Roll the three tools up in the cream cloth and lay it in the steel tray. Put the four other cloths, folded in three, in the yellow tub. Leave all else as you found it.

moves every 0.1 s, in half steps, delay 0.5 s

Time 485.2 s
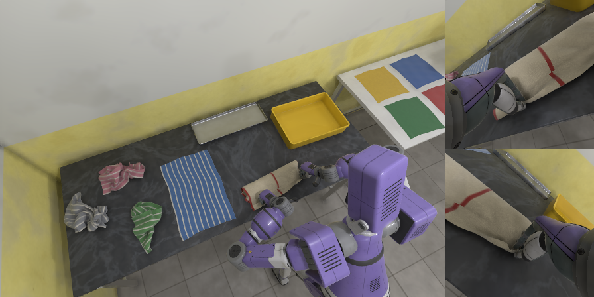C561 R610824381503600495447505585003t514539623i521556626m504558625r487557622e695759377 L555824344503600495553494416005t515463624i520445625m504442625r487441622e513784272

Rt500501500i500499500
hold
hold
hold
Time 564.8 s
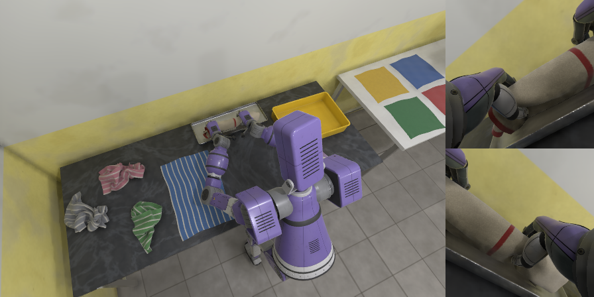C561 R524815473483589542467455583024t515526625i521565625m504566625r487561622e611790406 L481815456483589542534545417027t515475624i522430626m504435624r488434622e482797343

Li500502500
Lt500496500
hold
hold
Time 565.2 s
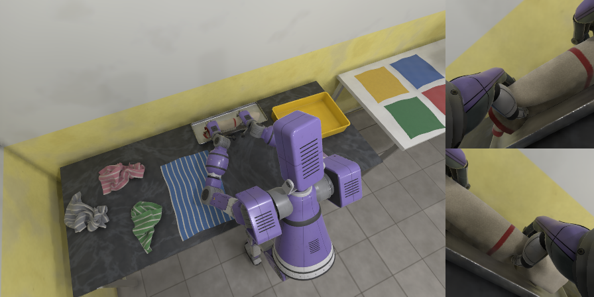C561 R524815473483589542467455583024t515527625i521565625m504566625r487561622e611790406 L481815456483589542534545417028t515475625i521431625m504434625r488435622e483797343

R500502500496500499500 L500504500496500499500
R500508500492500497500 L500508500492500497500
R499512502491500497500 L499512502491500497500
R499514504487500493500 L499514502487500493500t501496499
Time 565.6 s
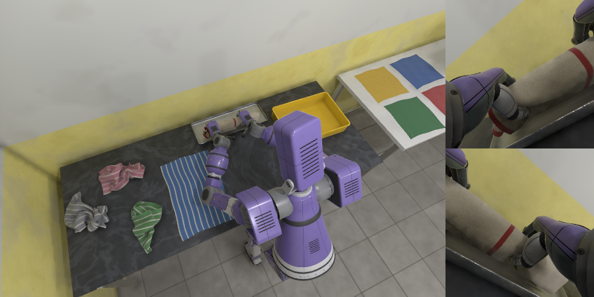C561 R524815473483589542467455583024t515527625i521565625m504566625r487561622e611790406 L481815456483589542534546418029t515476625i521430626m504434625r488435622e483797343

R499514504486500493500 L497516503486500493500
R498514506484500492500 L496516505483500494500
R498518506483500494500 L498516506481500493500t500497499
R497516508483500494500 L498516506484500492500
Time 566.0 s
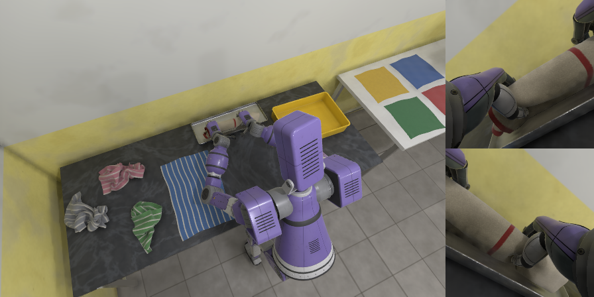C561 R524817473484591538466459584024t515527625i521565625m504566625r487561622e610790406 L481816456484591538534541416029t515476625i521430626m504434625r488435622e483796344

R497516509484500492500 L497516509484500492500
R496514511484500492500 L494514511483500494500
R493512514484500492500 L493510514483500494500t500495499i500503499
R494510517484502492500 L494508517483500494500t500494499m500501500
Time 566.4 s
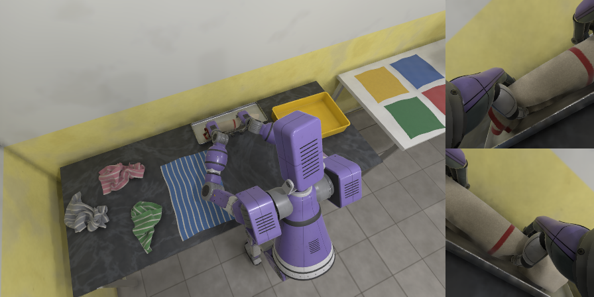C561 R523820474489596527464471589023t515527625i521565625m504566625r487561622e606787407 L481820457489596527536529411028t515475625i521430626m504434625r488435622e483793348

R493508519485502495500 L493506521485500495500i500503499
R493506521487500495500 L493506521487500493500t500493499i500504500
R493504519489500496500 L493502519489500494500
R493504514492500497500 L495502513492500497500
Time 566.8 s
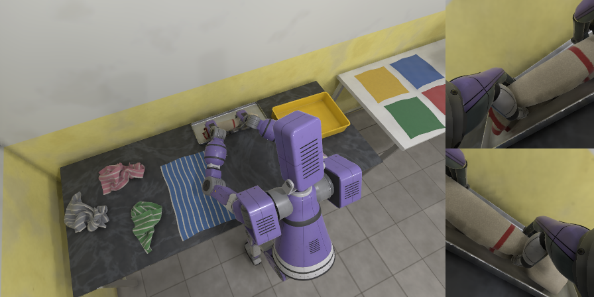C561 R522824476494599515462484591023t515527625i521565625m504566625r487561622e600783409 L480824459494599515537516409028t515475624i521431625m504434625r488436622e485789355

L497502508t500494499i500504499
R499504502 Lt500495499i500503499
L500500500t500496499
Lt500497500m500499500
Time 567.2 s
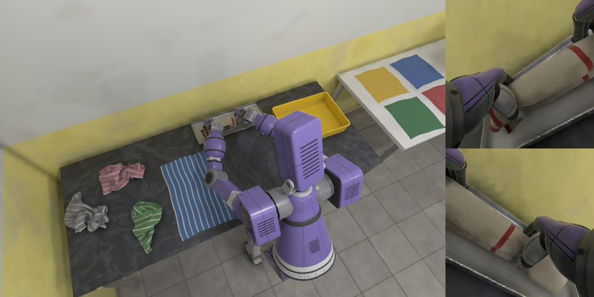C561 R521824480498600505463495593023t515527625i521565625m504565625r487561622e592777410 L478825462499600505538505407027t515474624i521431625m504434625r488435622e488783362

hold
Lt500496499
Lt500496499
hold
L499502502t500495499
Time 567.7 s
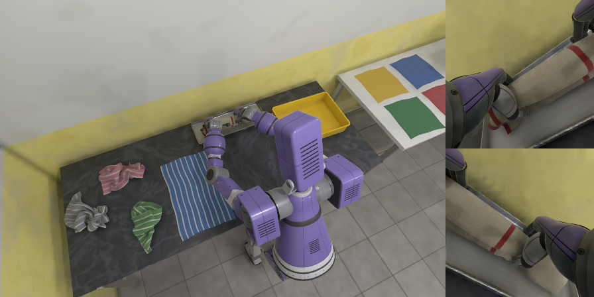C561 R521824480498600503463496593023t515526625i521565625m504565625r487561622e591776410 L478825463499600503538504407027t515474624i521431625m504435625r488435622e489782364

L497502503t500494499i499503500m500501500
Li499504500
hold
Li500503499
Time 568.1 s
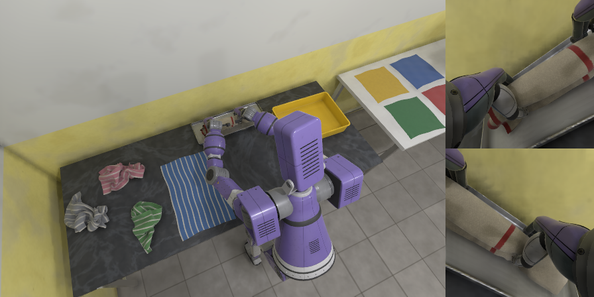C561 R521824480498600503463496593023t515526625i521565625m504565625r487561622e591776410 L478825463499600503538504407027t515475624i521431625m504434625r488435622e489782364

Lt501495499
L500502500t501496500i500502500
Lm500499500
hold
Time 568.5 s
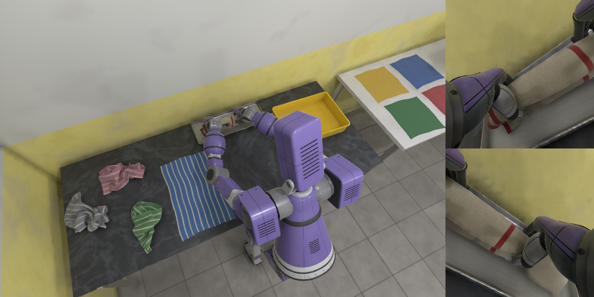C561 R521824480498600504462496593023t515526625i521565625m504565625r487561622e591776410 L478825463498600504538504407027t515475624i521431625m504435625r488435622e489782364

hold
Lt500497499
R499506502t500500501i500503501m500503501r500503500 L499500502t500500501i500500501m500497501r499497501
R499504504498500499500t500487502i500516503m500516502r500518502 L499498504t500513502i500488502m500484503r499485502
Rt500472500i500528501m500530501r500534501 L499496504t500527501i500475501m500473502r500472501
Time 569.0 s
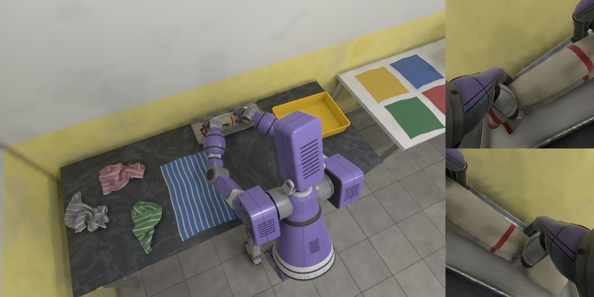C561 R521824480498600504462496593023t515526625i521565625m504565625r487561622e591776410 L478825463498600503538504407027t515474625i521430626m504434625r488435622e489782364

Rt500469499i499530499r501528500 Lt500528498i500474498m500472499r500470499
Rt501473497m500519498r501516499 Lt500524496i500482497m500481497
Rt501481496r501510498 Lt500510498i500493498m500491498r500490498
Rt501488496i500502499 Lt500502500
hold
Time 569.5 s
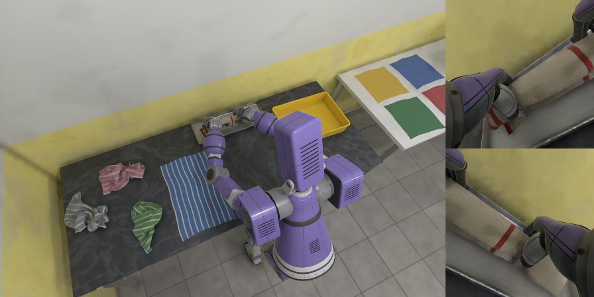C561 R520824481499600503462497593040t515520626i522575627m504575627r487572624e589775410 L478825464498600503538504407044t515482626i521422628m504424627r487425623e489781364

Rt499498499
Rt499504501
Rt499507502
Rt500507502
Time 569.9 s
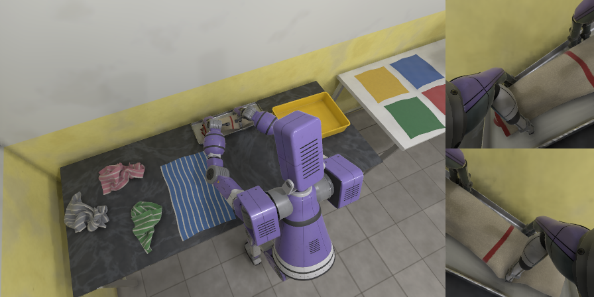C561 R520825481499600502462497593096t516489623i521600626m504600625r488598622e589775410 L478824464498600503538504407094t515509624i521400625m504400625r487400622e489781364

hold
hold
hold
hold
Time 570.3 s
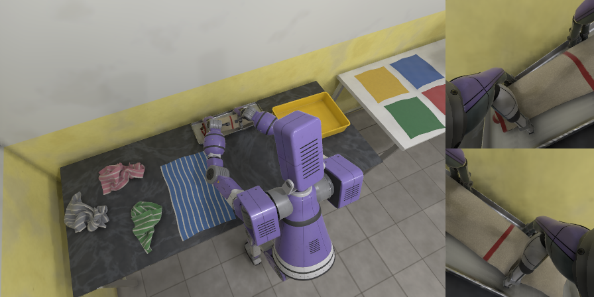C561 R521825481499600503462497593096t515488623i521600625m504600625r488600622e590775410 L478824464498600503538504407092t515507625i521400625m504400625r487399621e489781364

hold
hold
hold
hold
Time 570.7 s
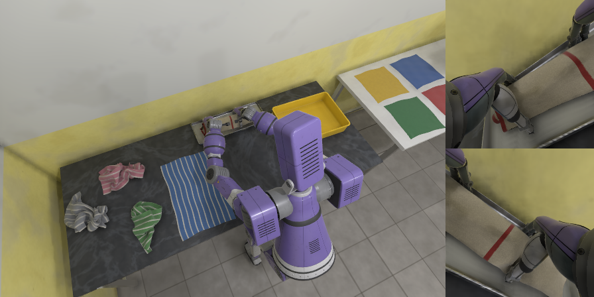C561 R520825481499600503462497593092t515493624i521600625m504600625r488600622e590775410 L478824464498600503538504407092t515507625i521400625m504400625r487399621e489781364

hold
hold
hold
hold
L501498498
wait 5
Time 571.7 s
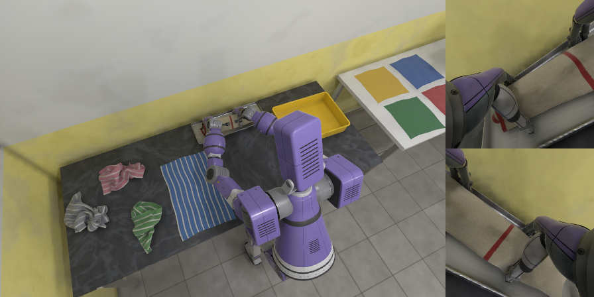C561 R520825481499600503462497593092t515493624i521600625m504600625r488600622e590775410 L478824464498600503538504407092t515507625i521400625m504400625r487399621e489781364

R500488500503500499500 L500490500
R500476500 L500478500
R500462500504500501500 L499464502502500501500e487486500
R500454500506500502500 L500458500504500501500
R501448496508500503500 L501450496508500503500
R503444492508500503500e528492512 L503446492508500503500
R506448483508498503500 L506448483508500503500
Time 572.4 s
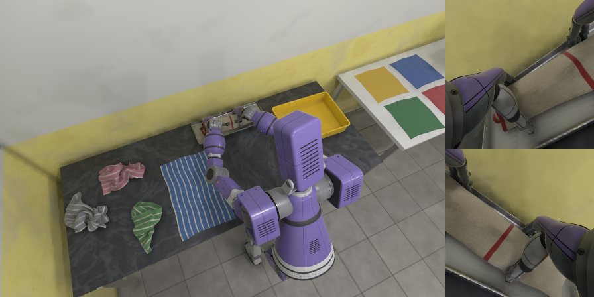C561 R520823481499600504462496593092t515493624i521600625m504600625r488600622e590775410 L478823463498600503538504407092t515507625i521400625m504400625r487399621e488781364

R511450474509500505500 L511452474509500503500
R513462469507500505500 L513462469508500503500
R513468471506500502500 L513466471508500503500
R510478478504500501500 L510476478
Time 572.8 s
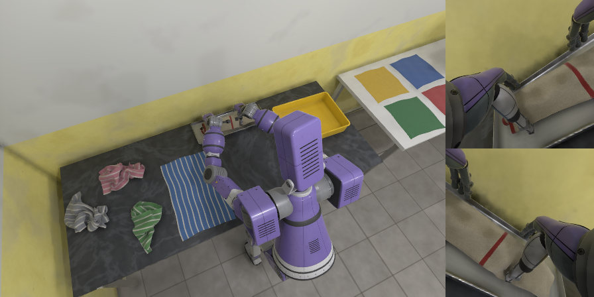C561 R520813481497600508463491592092t515493624i521600625m504600625r488600622e595774412 L478813463497600507538508408092t515507625i521400625m504400625r487399621e485780363

R506484483504500501500 L506484483502500501500
hold
L501498498
R500500500 L500500500500500500500
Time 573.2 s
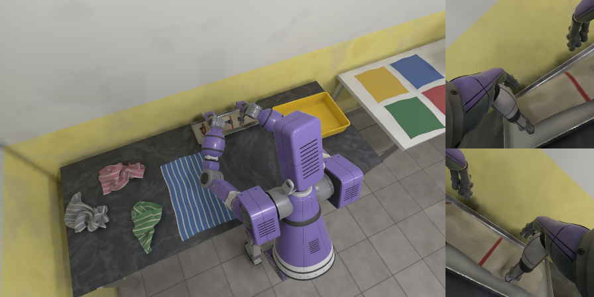C561 R523803475494599514463485591092t515493624i521600625m504600625r488600622e602776414 L480803458495599514537515408092t515507625i521400625m504400625r487399621e480782357

hold
R500498500 L500498500
R499488502e494498492 L499488502e508494501
R499468502e485494482 L499468502502500501500e518484502
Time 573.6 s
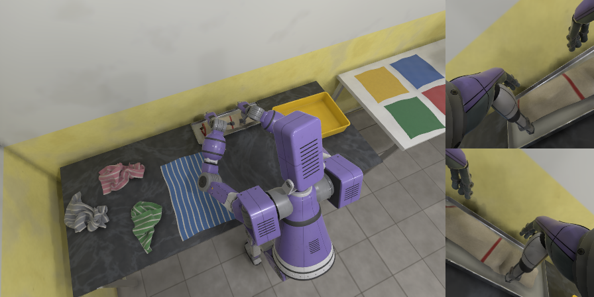C561 R524801472494598517463482591092t515493624i521600625m504600625r488600622e604776414 L481801455494599516537517409092t515507625i521400625m504400625r487399621e479783356

R500450500502500501500e479484476 L500452500e525472502
R500442500e479474476 L500442500e526462505
R500444500502500501500e481466476 L500444500e522458504
R500456500e487464478 L500456500502500501500e520458499
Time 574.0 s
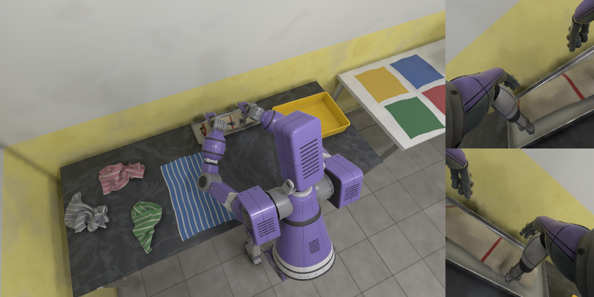C561 R524799473494598517463482591092t515493624i521600625m504600625r488600622e603776413 L481799455494599516537517409092t515507625i521400625m504400625r487399621e480782356

R500460500e487460478 L500460500e520456497
R500458500e485456476 L500456500e522452497
R501460498e484456473 L500460500e525450496
R501474498e484458469 L501474498497500501500e527454495
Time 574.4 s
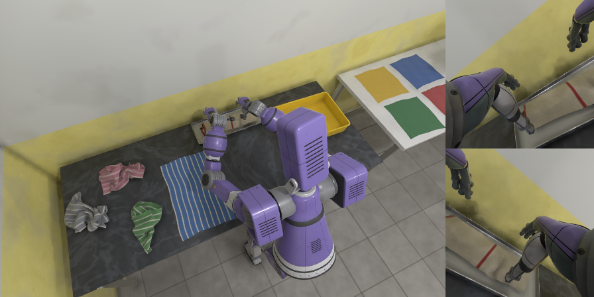C561 R524787473493598518463481591092t515493624i521600625m504600625r488600622e599771408 L481787455494598517537518409092t515507625i521400625m504400625r487399621e485775357

R500490500498500499500e482462466 L501492498e531460492
R501510498496500499500e486484474 L501508498496500499500e523482495
R501514498 L500514500
hold
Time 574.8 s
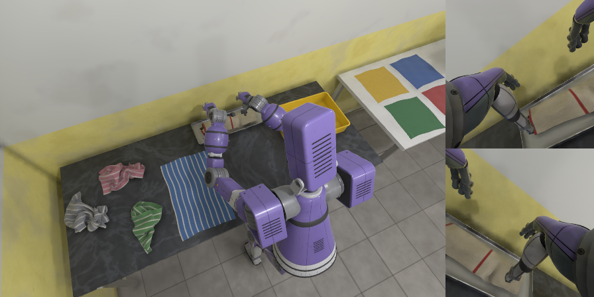C561 R524778473493598518463481591092t515493624i521600625m504600625r488600622e596762403 L481778455494598518537519409092t515507625i521400625m504400625r487399621e489765356

hold
hold
hold
B500502500
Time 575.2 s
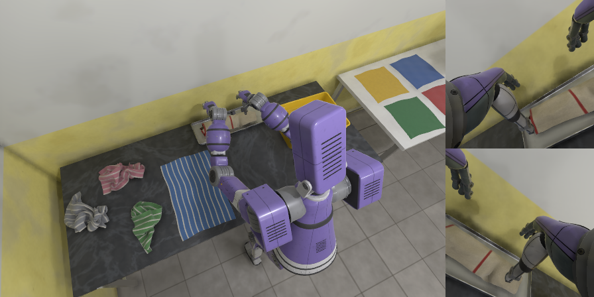C561 R524779472494599515463483591092t515493624i521600625m504600625r488601622e593758398 L481779455494599515537516409092t515507625i521400625m504400625r487399621e494760355

B499506500
B498510500
L499498497 B497513500
B497516500
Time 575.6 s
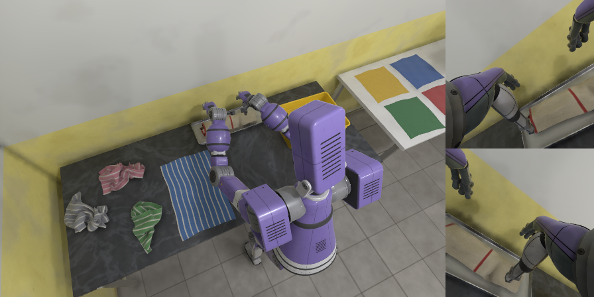C561 R524778472494598516463483591092t515493624i521600625m504600625r488601622e593758398 L481778455494599515537516409092t515507625i521400625m504400625r487399621e494760355

B496520500
B496523500
B495526500
B494528500
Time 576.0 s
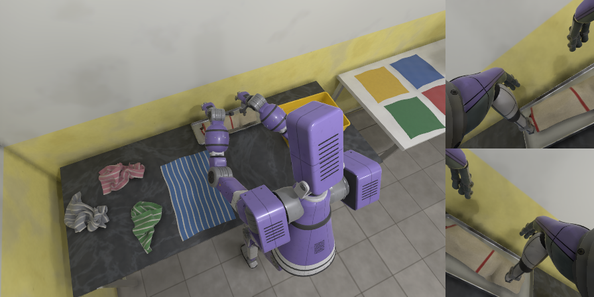C561 R521778470494598516463483591092t515493624i521600625m504600625r488601622e590757396 L478778453494599515537517409092t515507625i521400625m504400625r487399621e491760353

B494531500
B494533500
B493535500
B493536500
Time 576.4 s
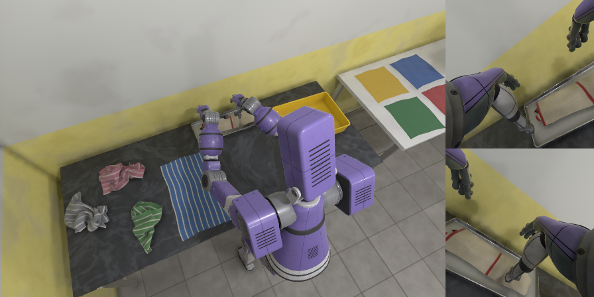C561 R513778465493598516463483591092t515493624i521600625m504600625r488601622e582757391 L470778448494599515537517409092t515507625i521400625m504400625r487399621e482760348

B493538500
B493539501
B492539501
B492539500
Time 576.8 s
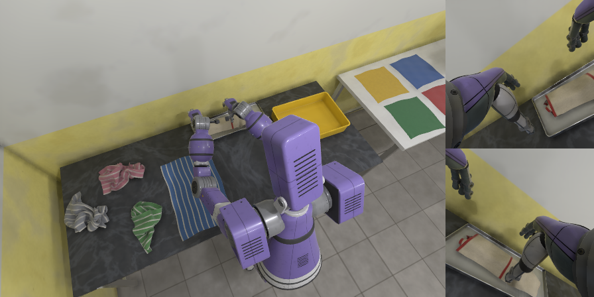C561 R501778457494598516463483591092t515493624i521600625m504600625r488601622e570757383 L458778440494599515537517409092t515507625i521400625m504400625r487399621e471760340

B492539500
B493538500
B493538500
B493537500
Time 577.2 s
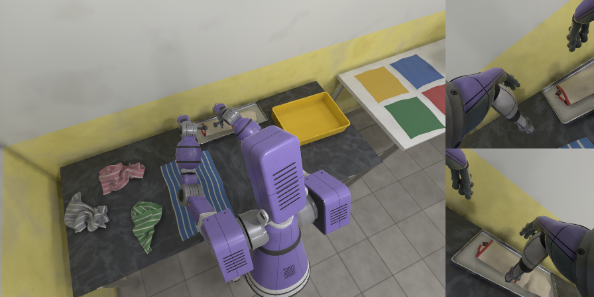C561 R486778448494598516462483591092t515493624i521600625m504600625r488601622e556757374 L444778431494599515537517409092t515507625i521400625m504400625r487399621e456760330

B493536500
B493535500
B494532500
B494529500
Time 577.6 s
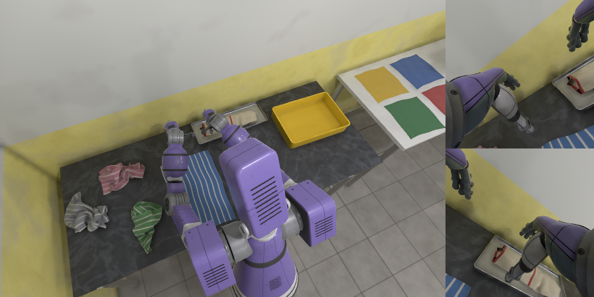C561 R472778439494598516463483591092t515493624i521600625m504600625r488601622e541757365 L430778422494599516537517409092t515507625i521400625m504400625r487399621e442760321

B495527500
B495525500
B496522500
B496519500
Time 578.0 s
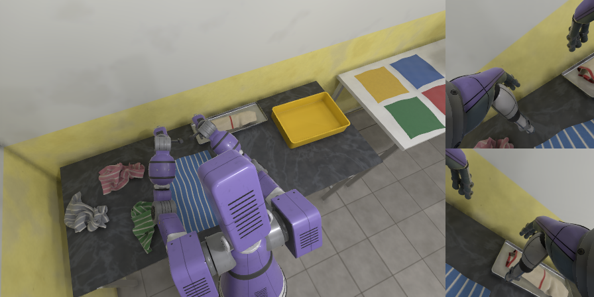C561 R459778430494598516463483591092t515493624i521600625m504600625r488601622e529757357 L417778413494599516537517409092t515507625i521400625m504400625r487399621e429760313

B497515500
B498512500
B499508500
B499504500
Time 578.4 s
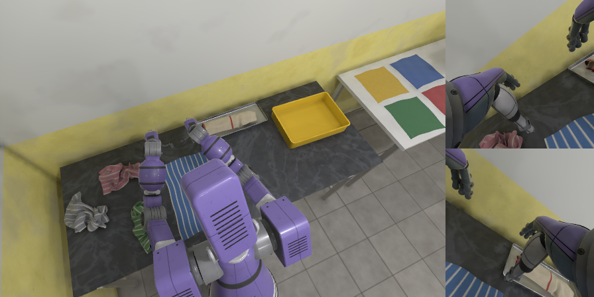C561 R450778424494598516463483591092t515493624i521600625m504600625r488601622e520757350 L408778407494599516537517409092t515507625i521400625m504400625r487399621e420760307

hold
hold
hold
hold
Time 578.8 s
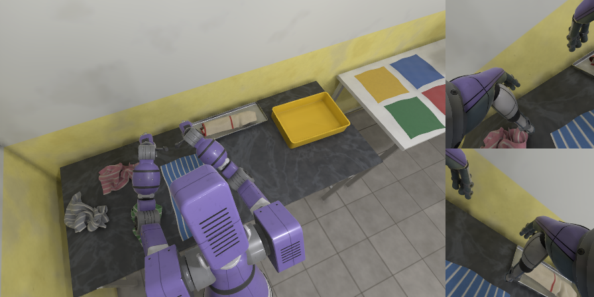C561 R445778422494598516463483591092t515493624i521600625m504600625r488601622e515757348 L403778404494599516537517409092t515507625i521400625m504400625r487399621e416760304

hold
hold
hold
R511502487t500506500i500494500m500495500r500495500 L508504484t500496500i500506500m500506500r500506500
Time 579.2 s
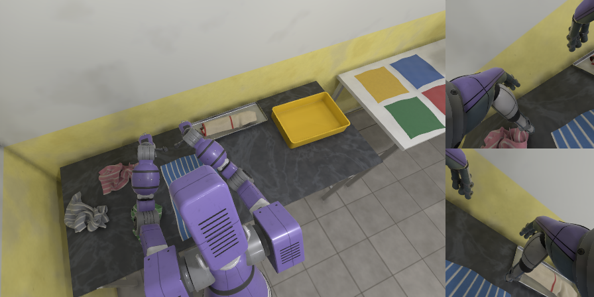C561 R446778421493598516463483591092t515493624i521600625m504600625r488601622e515757347 L403778404494599515537517409092t515507625i521400625m504400625r487399621e416760304

R523506470498500499500t500512500i500488500m500489500r500490500e535524498 L516508467498500499500t500490500i500512500m500511500r500511500
R536514451t500512500i500487500m500488500r500488500e559528502 L525514447t500489500i500512500m500513500r500513500
R542516441496500499500t500512500i500488500m500488500r500488500e565532498 L533514437496500499500t500490499i500512500m500512500r500513500
R550524431494500498500t500512500i500488500m500488500r500488500e565542485 L537522426t500490499i500512500m500512500r500512500
R553528428494500498500t500505500i500497500m500499500r500494500 L538528422494500498500t500489500i500505500m500505500r500505500
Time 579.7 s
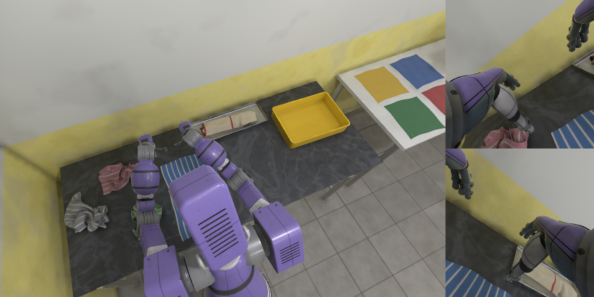C561 R446778421493598516463483591091t515494624i521600625m504600625r488600622e516758347 L403778404494599516537517409092t515506625i521400625m504400625r487399621e415761303

R554530426494500498500t501516498i500492499m500497499r500495500 L538532422t500495500i500505500m500505500r500505500
R554534426494500498500t500502500i500497500m500496500 L539534421494500498500t500496500
R553536428494500498500t500507500i500494500m500496500 L538536422494500498500m500501500
R554540426494500498500t501518496i500488498m500492499 L538540422494500498500t501488499i500507499m500503500
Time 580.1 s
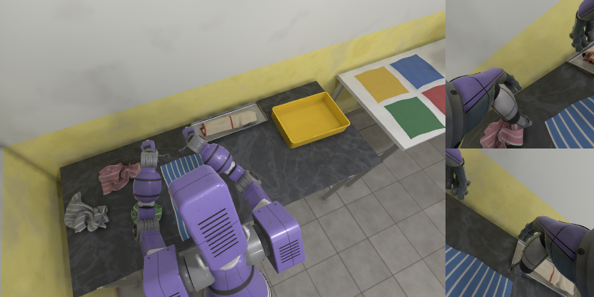C561 R453781410494599515463484591060t515509624i521584625m504585625r488585622e529766346 L409781392494599514537515409062t515493624i521416625m504415625r487415621e414770294

R552542427495500496500t500497500i500501500m500499500 L540542423494500498500t500498500i500501500m500501500
R548542430495500496500e557522461 L537542426494500498500t500502500i500498500
R550544431492502497500t499487502m500502501 L537544426492502497500
R550546431492502497500 L536544428492502497500
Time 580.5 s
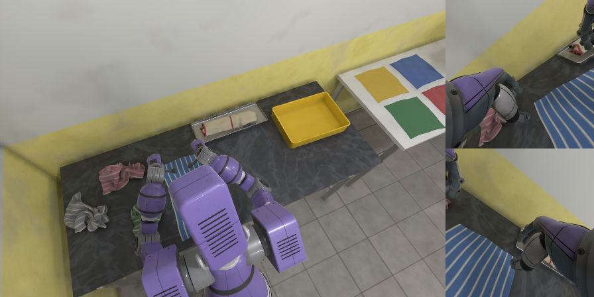C561 R465787394495599512462487592043t516519624i521576625m504579625r488579622e541775338 L417787375495599512538513408048t515485624i521423625m504422625r487422621e415779281

R548548430491502497500 L536548428492502497500
R545550433491502497500 L538550431492502497500e508512435
R541558438493500495500 L534558436491500497500e508508435
R537566443493500495500 L530564441491500497500e510506436
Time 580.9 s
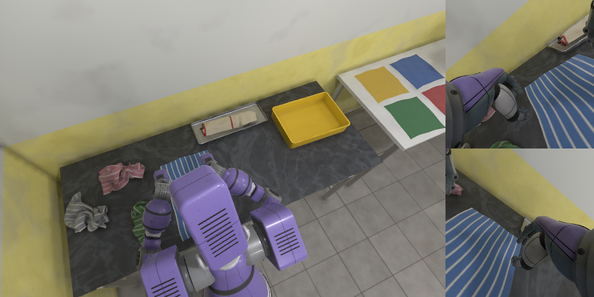C561 R476796379496600509462490592042t515519624i521576625m504577625r488579622e554781328 L425796359497600509538509408044t515482624i521424625m504423625r487422621e417786266

R527568459 L520568456
R516566474496502499500 L512566472496502499500
R507554486 L507556486
R503538492498500499500 L503538492
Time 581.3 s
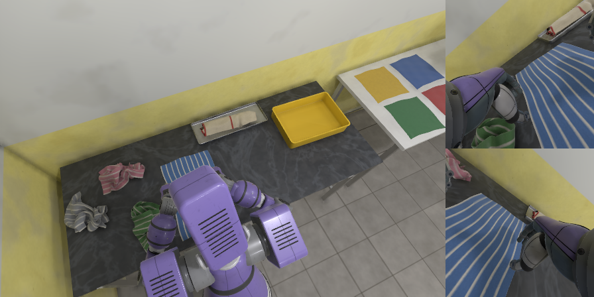C561 R486807364498600503464496593046t515516624i521577625m504577625r488579622e565784317 L433807343498600503536504407046t515484624i521423625m504423625r487422621e419789251

R501520498 L501520496
hold
hold
hold
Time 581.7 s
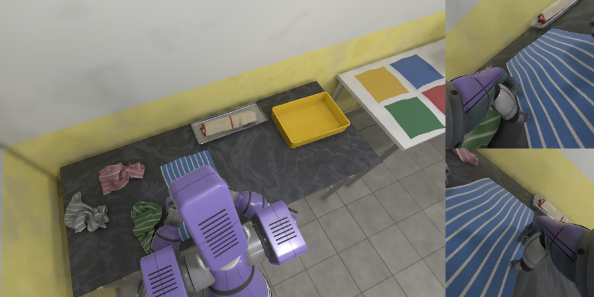C561 R491821356500600500464500593046t515516624i521577625m504577625r488579622e571785309 L437821335500600499536499407046t515484624i521423625m504423625r487422621e421789242

R500502500 L499502502
R500508500 L499508502
R500514500 L500514500
R500514500 L500514500
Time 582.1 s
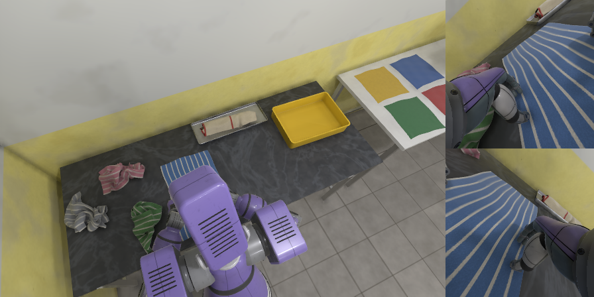C561 R491825355500600499464501593046t515516624i521577625m504577625r488579622e571786308 L437825334500600499536499407046t515484624i521423625m504423625r487422621e422789241

R501514498 L500512500
R501512498i501501501 L501512498
R501510498t500501500 Lm500499501
R501508498 L500510500
Ri501502500
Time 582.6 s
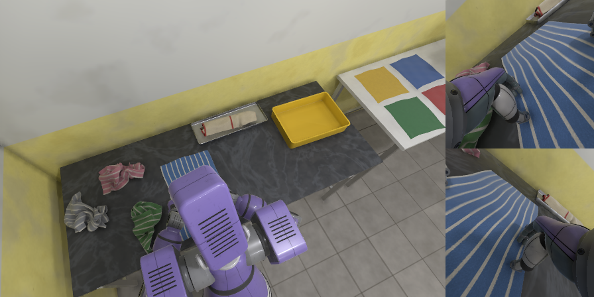C561 R491826355500600500464500593046t515516624i521576625m504577625r488579622e571786308 L437826334500600500536500407046t515484624i521423625m504423625r487422621e422789240

R500508500 Lt500499501i500499501
L501508498
hold
Rm500501501 Lm500498501
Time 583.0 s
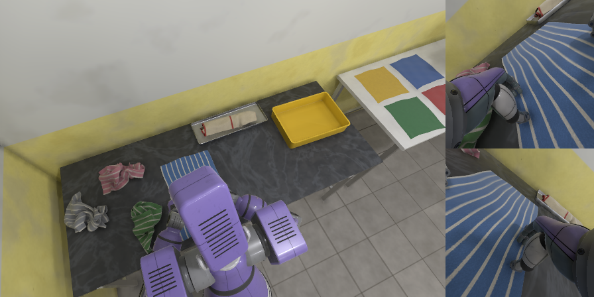C561 R491826355500600500464500593045t515516624i521576625m504577625r488579622e571786307 L437826334500600500536500407046t515484624i521423625m504423625r487422621e422789240

Rt500505500i500496500m500496500r499495500 Lt500494500i500506500m500504501r500505500
R500506500 Lm500505500
Ri500495500m500495500r500495500 L498508499i500506500m500505500r500505500
Rt500504500i500496500m500496500r500495500 Lt500494500i500507500m500505500r500505500
Rt500504500i500496500m500496500r500495500 L499506497m500505500r500505500
R503504499t500504500i500496500m500496500r500495500 Lt500494500i500507500m500505500r500505500
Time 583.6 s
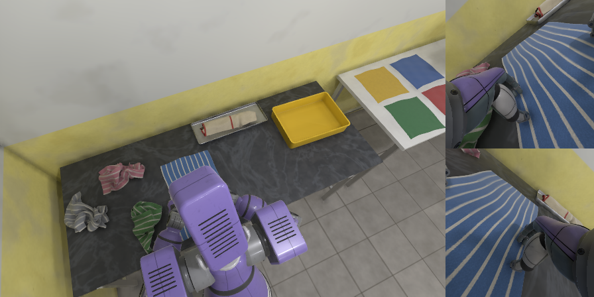C561 R491826355500600500464500593045t515517624i521576625m504577625r488577622e571786308 L437826334500600500536500407044t515483625i521424626m504424625r487423621e422789240

Rt501505500i500496500m500496500r500495500 Lt500494500i500507500m500505500r500505500
R502506501t500505500i500496500m500496500r500495500 Lt500494499i500507499m500505500r500505500
Rt500505500i500496500m500496500r500495500 L501508498t500494499i500507499m500505500r500505500
Rt500505500i500496500m500496500r500495500 Lt500494500i500506500m500505500r500505500
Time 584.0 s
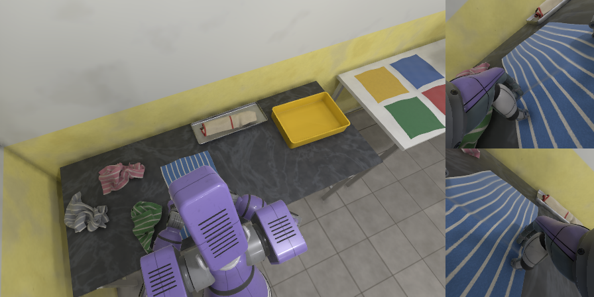C561 R490826355500600500464500593035t514521624i521571625m504571625r487570622e571786308 L437826334500600500536500407031t515477625i521431626m504431625r487430621e422789240

Rt500505500i500496500m500496500r500495500 Li500505500m500505500r500505500
Rt500506500i500496500m500496500r500495500 Lt501496500i500505500m500505500r500505500
Rt500506500i500496500m500496500r500494500 Lt501494500i500506500m500505500r500505500
Rt500506499i500496500m500496500r500494500 Lt501494500i500506500m500505500r500505500
